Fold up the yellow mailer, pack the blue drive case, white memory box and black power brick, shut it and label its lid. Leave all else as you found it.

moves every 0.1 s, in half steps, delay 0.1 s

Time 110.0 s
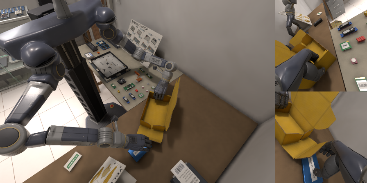C551 R504684310519598503598481511056t515512624i521582625m504583625r487583622l472585609e400606288 L534694397500600500554500584003t516459622i521439625m504442624r487446620l473439609e499655470

R518488546500474500500t500499500i500502500m500501500r500501500l500501500
R513486542500472497500
R513484533501468496500
R513484528501466496500
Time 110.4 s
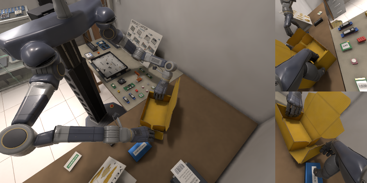C551 R508681320519598507592480533057t515511624i520583625m504583625r487583622l472586609e404614290 L534694397500600500554500584003t516459622i521439625m504442624r487446620l473439609e499655470

R513484528503466494500t500498500i501502501m500501500r500502500l500501500e513544512
R511488526503466494500e519538512
R511492526504466496500t500499500e526536513
R512494525505466494500e533534514
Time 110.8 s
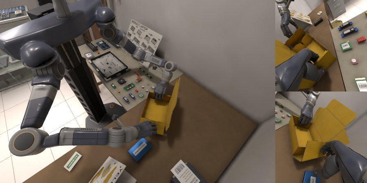C551 R511678325520597513582476553060t515510624i521585626m504584625r487585622l472587609e406620292 L534694397500600500554500584003t516459622i521439625m504442624r487446620l473439609e499655470

R515498525507466493500e537530515
R515500525507466493500
R514502523505466494500i501501499
R514504526505472494500
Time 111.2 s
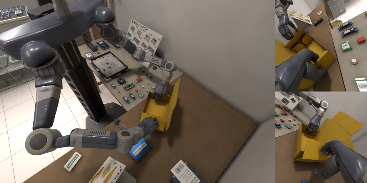C551 R514677332520595524561469572060t515509624i521585626m504584625r487585622l472587609e416628296 L534694397500600500554500584003t516459622i521439625m504442624r487446620l473439609e499655470

R514506529508478494500i500501499
R514506526507480495500
R514506526507480495500i499500500m500499500r500499500l500499500
R513514533e530506514
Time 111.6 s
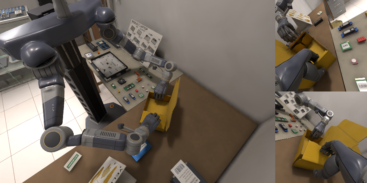C551 R517678337519593532548463580060t515509624i521585625m504584625r487585622l472587609e422631299 L534694397500600500554500584003t516459622i521439625m504442624r487446620l473439609e499655470

R510520536t500504500i500496500m500497500r500496500l500496500
R506522529496498502500t500508500i500495500m500499500
R504522520490496505500t501517499i500491500m500497500r500494500l500495500
R503522511482498508500t502526496i500488499m500493499
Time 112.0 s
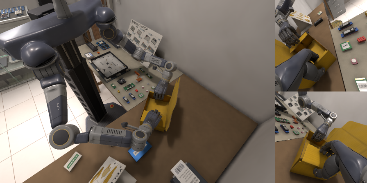C551 R520682344517592534543462582055t515512624i521582625m504583625r487582622l472583609e427632301 L534694397500600500554500584003t516459622i521439625m504442624r487446620l473439609e499655470

R503520506478500509500t502529493i500487498m500492498
R503520508478494512500t502524494m500494499 Lt492478488r500500501
R503522511478486512500t502525493i500488498m500491499r500493500l500493500e544468508
R503522514481486509500 Lt492478489m501503499r501501500
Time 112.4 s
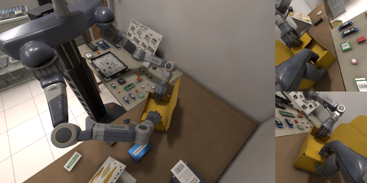C551 R519687343508598518542481589032t516525622i521570624m504575624r487578622l472580609e435625301 L534694397500600500554500584003t516459622i521439625m504443624r487446621l473439609e499655470

R502520513483488506500t502523493i500489498m500493499r500493499l500493500 Lr500499500
R501520511486488506500t502524493i500493498
R499520510486488506500i500495499
R499518510489490503500t501521494 Lr500501499
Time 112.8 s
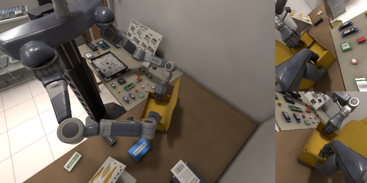C551 R519690342502600506536494593020t516530622i521562623m504567623r487570621l472572609e439622303 L534694397500600500554500584003t516459622i521439625m504442624r487445621l473439609e499655470

R499520507494494503500t502519494
R499524504
R497524503499498501500t502523492i499490498m500495500r500496500l501495500 Lr501502499
R497520500r500495500l501494500 Lr500501500
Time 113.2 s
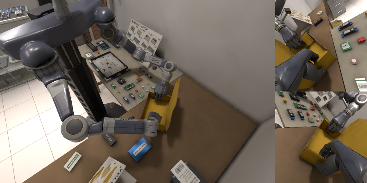C551 R519692342500600501531499595018t516532622i521564623m504567623r487570621l472572609e442622304 L534694397500600500554500584003t516459622i521439625m504442624r487446621l473439609e499655470

R496520499m500495500r500495500
Rl500498500
Lr500500501
hold
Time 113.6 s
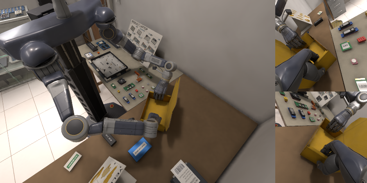C551 R519693341500600500531500595011t516536621i520561623m504563623r487564621l473566609e441622304 L534694397500600500554500584003t516459622i521439625m504442624r487446621l473439609e499655470

Lr500498501
hold
hold
R495510506500502500500 Lm500503499r500500499
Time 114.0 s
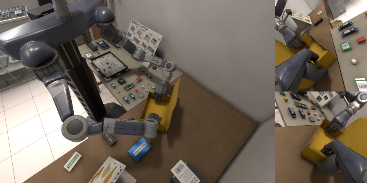C551 R519693341500600500531500595011t516537621i520561623m504563623r487564621l473566609e441622304 L534694397500600500554500584003t516459622i521439625m504442624r487444622l473439609e499655470

R489506506500504500500
R481506509500508500500t503521492i500488497m500494499r500496500l500496500 Lr500502499
R471506514500512503500e472496483 L499502501r501503499
R461506516500516503500t505521492i500487496m501494498r501496499e465494479
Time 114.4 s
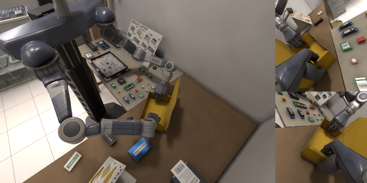C551 R516693342500600500537500593009t514537621i520561624m504562624r487563622l472563609e437622301 L535694397500600500554500584004t515459622i521439625m504442624r487445621l473439609e499655470

R457506517500518500500t505522492m501494498r501496499l500498500e461496478 Lm500504498r500501500
R454506520500518500500
R453506522501520501500t505522491
R456508525501520501500 L497504500
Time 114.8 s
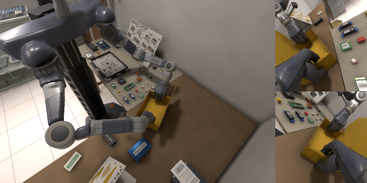C551 R509693344501600500548500588008t515538622i520561624m504562624r488562622l472561609e430620297 L535694397500600500554500584004t513460622i521441625m504441624r487443622l473439609e499655470

R460508523500518503500 Li500514494r501505498
R463506523500516503500
R467506521501514501500 L496504502t497477488i499512495
R475510518501510501500e491492495
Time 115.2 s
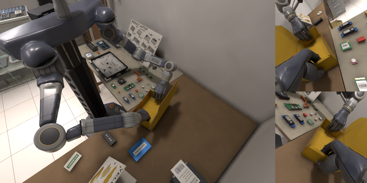C551 R502693348501600500560500580007t515539622i520561624m504562624r488562622l472561609e423618294 L534694397500600500554500584004t511460622i522442624m504441624r487441623l473439609e499655470

R482512514501506501500 Lt499481492i499508497m501504499r501506498
R486512512 Lt500493498i501503499m500501500r500502499
R488512510 Lt501500500i501499500m500499500r500499500l500499500
Rt507520491m500494497r500496499l500499500 Lt501502500i501497500m500498500r500498500l500498500
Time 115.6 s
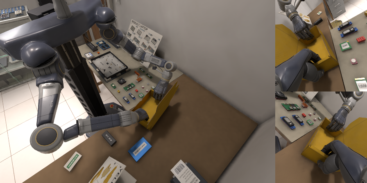C551 R501693349501600500563499578007t514539621i520560624m504561624r488562622l472562609e422617293 L534694397500600500554500584005t510462622i521442624m504441625r487440623l472438609e499656471

Lt501502500i500496500m500496500r500497500l500496500
Lt500503500i500495501m500495500r500496500l500495500
Lt502507501i500496501r500493499l500496500
Lt504508502i500497501r501495499l500497500
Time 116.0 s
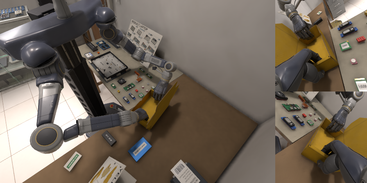C551 R501693350501600500563499578006t515539621i520560624m504561623r487561621l472561609e421617293 L534695397500600500554500584015t511467623i522437625m504435624r487435622l472433609e499656470

L499494501t504508502i499495501m500496501r501495499l500496500
L499470501t502513501i499487501m500488501r500490500l500488500
L500444500t501513500i499486500m500486500r500489500l500488500e519480506
L499432501m500490500r500491500l500490500e524476506
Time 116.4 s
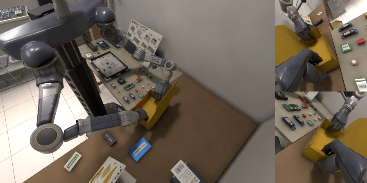C551 R501693350501600500563499578006t515539621i520560624m504561623r487561621l472561609e422617293 L534689397500600500554500584040t514480625i521425626m504425625r487424622l472422609e501654471

L497436503500496500500t500501500i500500499m500501500r500501500l500501500e519482503
L482458502499484499500t500506500i500495500m500495500r500495500l500495500e492504509
L468480503497472500500t500514500i500486500m500487500r500487500l500488499
L460488502496466502500t500522500i500481501m500481501r500478500l500481496
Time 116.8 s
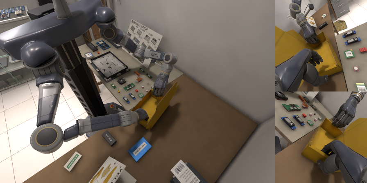C551 R501693350501600500563499578006t515539621i520560624m504561623r487561621l472561609e422617293 L532679397501600499547500588050t515486624i521420625m504420625r487420622l472418609e501653473

L459490500494466500500m500483500
L457490499496466499500i500491500l500493497
Rt507520492i500488496m500495498 L459490498496464499500m500496499
L460490496494464500500
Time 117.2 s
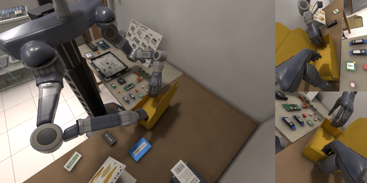C551 R501693350501600500563499578006t515539621i520560624m504561623r487561621l472561609e422617293 L523677396501600496522504598089t515506624i521402626m504401625r487401622l472401605e489661475

L460490496496466502500
L459492495497466500500
L459492492496466499500e431526478
L460490490494466500500
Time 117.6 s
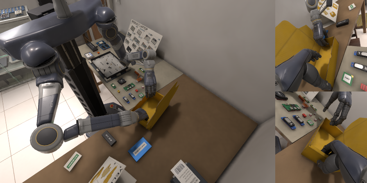C551 R501693350501600500563499578006t515539622i520559624m504561623r487561621l472561609e422617293 L514675395503600493495507600090t515506624i521400626m504401625r487401622l472401605e474668472

L463492490496466502500
L463494487497466500500
L463494485496466499500
L464494483496466499500
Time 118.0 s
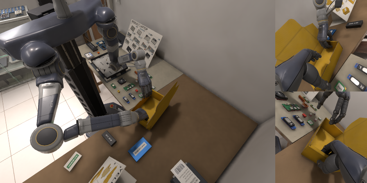C551 R501693350501600500563499578006t516539622i520559624m504560623r487561621l472561609e422617293 L506673392505599490469511594090t515506624i521400626m504401625r487400622l472401605e455673462

Rt507520491 L464496483496466499500
L459498479497470500500
L456500474499478501500e429474489
L455502464500488500500e462488514
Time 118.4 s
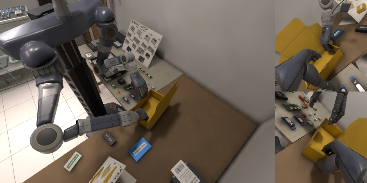C551 R500693350501600500563499578005t516539622i520559624m504560623r487561621l472561609e422617293 L498672386507599488447514584090t515506624i521400626m504401625r487400622l472401605e428668445

L451506455e488498525
L452512448e504506525
L455516445e502504513
L456518444e491498498
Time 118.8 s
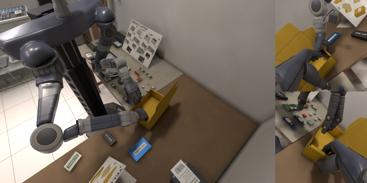C551 R500694350501600500563499578005t516539622i521559624m504560623r487560621l472561609e422617293 L487674376508599489444513582090t515506624i521400626m504401625r487400622l472401605e423667450

L460516449
L473508470
L491502492
hold
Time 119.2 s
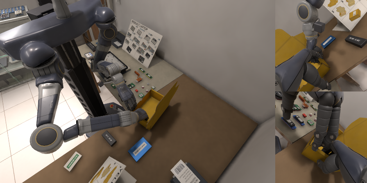C551 R500694349501600500563499578005t516540621i521559624m504560623r487560621l472561609e422617293 L480677366508599489444513582090t515506624i521400626m504401625r487400622l472401605e421666448

hold
hold
hold
L500498506
hold
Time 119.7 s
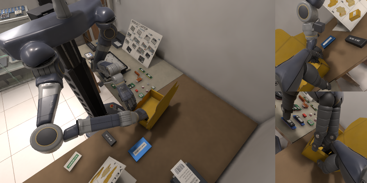C551 R500694349501600500563499578005t516540621i521559624m504560623r487560621l472561609e422617293 L481677366508599489444513582090t515506624i521400626m504401625r487400622l472401605e421666448

hold
L499500504
hold
hold
L503506503
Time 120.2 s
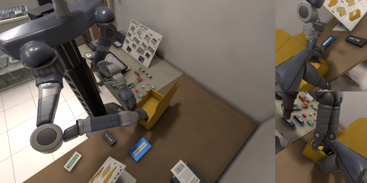C551 R500694349501600500563499578005t516540621i521559624m504560623r487560621l472561609e422617293 L481677367508599489444513582090t515506624i521400626m504401625r487400622l472401605e421666449

L506512503
L509516502
L507516501
L503518503
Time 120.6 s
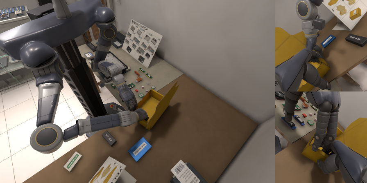C551 R500694349501600500563499578005t516540621i521559624m504560623r487560621l472561609e422617293 L482680367507599489444513582090t515506624i521400626m504401625r487400622l472401605e422666450

L500518503
L499518504
Rt507521491i500486495m500494498l500499500 L500522506
L500528506
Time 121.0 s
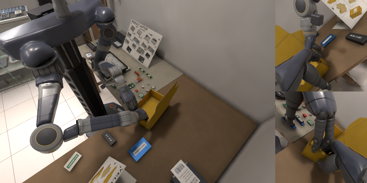C551 R500694349501600500563499578004t516540621i521558624m504560623r487560621l472561609e422617293 L483682367509599488444515582090t515506624i521400626m504401624r487400622l472401605e421666452

L502534504m500500502
L500540503
L500544506m499501504
hold
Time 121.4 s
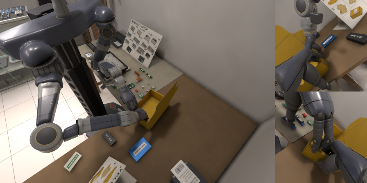C551 R500694349501600500563499578004t516540621i522559624m504560624r487560621l472561609e422617293 L483684367512598484445520581090t515506624i521400626m505401622r487400622l472401605e420665454

Rr500497499l501498500 L499538504m499501505
hold
Lm498501506
hold
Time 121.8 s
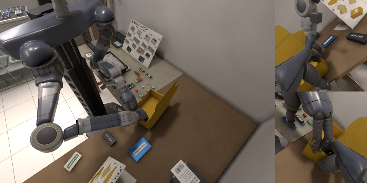C551 R500694349501600500563500578004t516540622i522559624m504560624r487560622l472560610e422617293 L483684367513598483445521581090t515506624i521400626m505401623r487400622l472401605e419665455

Lm498500506
hold
hold
Lm499499504
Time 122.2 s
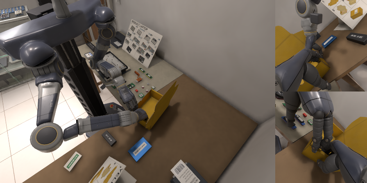C551 R500694350501600500563500578004t516540622i522559624m503560624r487560622l472560610e422617293 L483684367513598482445522581090t515506624i521400626m504402625r487400622l472401605e419665455

Rt506515494i499489496m501495498l501498499
Rt506511497i499491497m501496499r500498499 L500542503m499498504
Rt505508498i499493498m500497499
Rt505507498m500498499r500499500l501500500 Lm498499503
Rt504507498i500495498m500499499l500501500 Lm499504503
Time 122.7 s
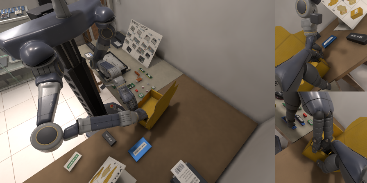C551 R500694350501600500563500578005t517539623i521558624m504559624r487560621l473560609e422617293 L483684367513598482445522581093t515506624i521400626m504395626r487400622l472401605e419665455

Rt503506498r500501500 Lm499512503
Ri500496498r501500500 Lm500517503
Rt501506498m500499500r501498500 Lm500522503
Rr501499500 Lm500525503
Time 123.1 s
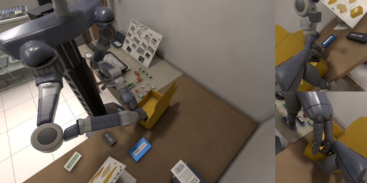C551 R500694350501600500563500578006t518538623i521558624m504560624r487560621l473560609e422617293 L483685366513598483445521581096t515506624i521400626m503384624r487400622l472401605e419665455

Rt501505499 Lm501527504
Rt502510497i499493498m500497499r500498499 L495518506m501530504
Rt502511496i499492498 L492502506m501532503
Rt501506498i500496499m500499500r500499500 L492486506m501534502
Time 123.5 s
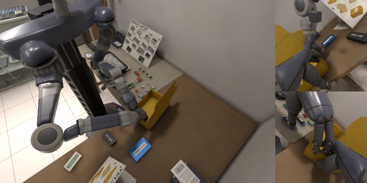C551 R500694350500600500563500578005t518538623i521558624m504559624r488560621l473561609e422617293 L484684366512598484445520581096t515506624i521400626m503388624r487400622l472401605e421666454

Rt500499500i501500500m500501500r500501500 L492476506m501530501
Rt500498500i501502500m500502500r500502500l500502500 L495470506506500505500m501518499
Rt500497500i500503500m500504500r500504500l500503500 L499462504m501494500
Rt500496500i500504500m500504500r500505500l500505500 L508466512t500495500i500504500m500509499r500504500l500499500
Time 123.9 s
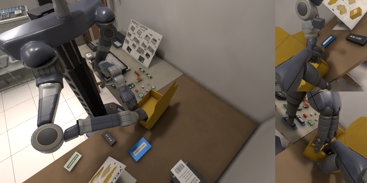C551 R500695350500600500563500578008t518536623i521559624m504560624r488560621l473561609e422617293 L482679367508599488445515582080t515506624i521400626m504420626r487400622l472401605e423667450

Rt500490500i500509500m500508500r500510500l500509500 L521476527m500507499
Rt499489501i500509501m500508501r500509500l500510500 L531484540m500506499r500504500
Rt498491501i500507501l500508500 L533488544t500496500i500503500m500505500r500504500l500503501
R500482503t498494501m500503501 L533488544t500496500i500503500m500505500r500504500l500503502
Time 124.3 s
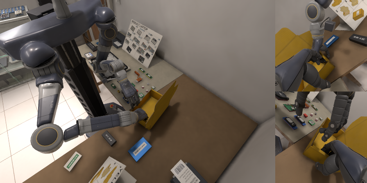C551 R499695350500600501563500578025t517528623i521568625m504568624r488570621l472570609e422617293 L487674371508599489444514582071t515501625i521405626m504425625r487404622l472400605e426668448

R499450501i500502500 L534488542t500496500i500503500m500505500r500504500l500502501
R497428500m500501500 L534488542t500496500i500503500m500505500r500505500l500502501
R499422501e497448489 L533488544t500496500i500503500m500505500r500505500l500501501
R494432497499506501500t500492500i500508500m500508500r500507500l500507500e493450490 L533488544t500496500i500503500m500505500r500505500l500502501e524508500
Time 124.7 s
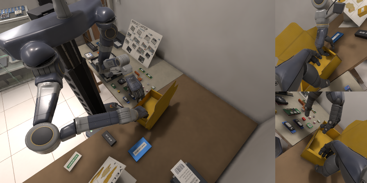C551 R500685350500600500563499578034t516522624i521571625m504571625r488572622l472574609e420612292 L494671381508599489444514582062t515496625i521408626m504430625r487409622l472403606e431670449

R485448489499516501500t500484500i500516500m500516500r500516500l500516500e475456488 L533488544t500496500i500503500m500505500r500505500l500502501
R476468478500524500500t500477500i500522500m500521500r500518501l500519498e460466488 L534490542t500496500i500503500m500505500r500505500l500504502
R470484473500530500500t500479500i500523500m500524500r500525500l500518495e454466488 L533488541t500496500i500503500m500505500r500505500l500504502
R468494470500536500500t500485500m500517500l500513494e454460494 L533488541t500496500i500503500m500505500r500505500l500504502
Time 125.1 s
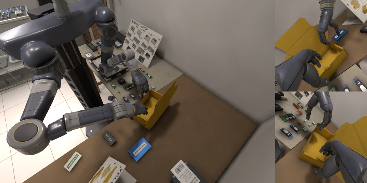C551 R497674347500600500571500570064t515508625i521587625m504586625r488586622l472590609e416602289 L502668390508599489445514582052t515492625i521412626m504437625r487416622l472406607e438672450

R465496470500538500500t500490499l500508496e456460495 L534488542t500496500i500503500m500505500r500505500l500504501e561508543
R465496470500536500500i500502500l500504498e456464498 L536488541t500496500i500503500m500505500r500505500l500505501e575508560
R466496469500536500500e457470499 L534490540500504500500t500495500i500503500m500505500r500505500l500505500e572500566
R466496469500538500500 L533488535500510500500t500495500i500504500m500505500r500505500l500505500e565492562
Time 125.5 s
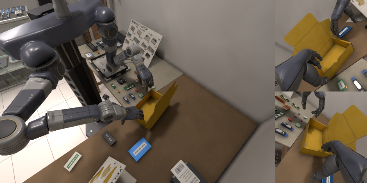C551 R489672340500600500588500548096t515491624i521602625m504603625r488604622l472600604e405594288 L510666399508599489444514582042t515487625i521416626m504443625r487422622l472412609e451673459

R468496470500538500500 L533490535500514500500t500495500i500504500m500505500r500505500l500504500e561486558
R472498469501536501500 L531490531500518500500t500495500i500504500r500505500l500505500
R477500468501536501500 L532490530500520500500t500495500i500505500r500505500
R485500470499538501500 L534490528500520500500t500495500i500505500r500505500l500504500
